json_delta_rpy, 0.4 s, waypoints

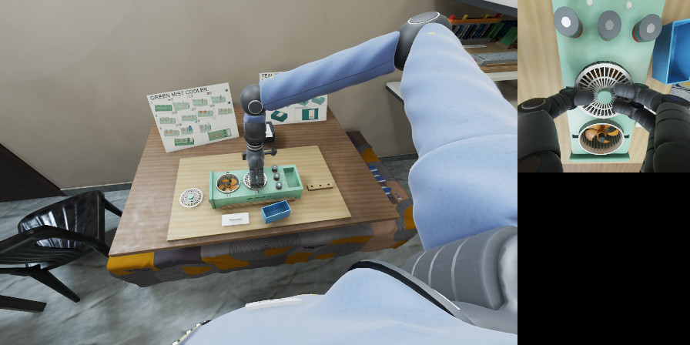R 645 -175 904, -3 2 -100, -98 18 4, 29, tips 0 -26 158, 15 24 160, -15 25 160. Base. Head -18 50. Camera 131 -29 1581, 61 -19 -77, -30 -95 0

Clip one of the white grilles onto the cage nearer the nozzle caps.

{"arm": {"position": {"x": -0.2, "y": 0.7, "z": 12.0}, "thumb": {"thumb_x": 0.0, "thumb_y": -0.1, "thumb_z": 0.1}, "index": {"index_x": 0.0, "index_y": 0.4, "index_z": -0.1}, "middle": {"middle_x": 0.0, "middle_y": 0.3, "middle_z": -0.2}}, "base": {"forward": 0.1, "left": 0.1, "turn_left": 0.0}, "head": {"pan": -0.1, "tilt": 0.0}}
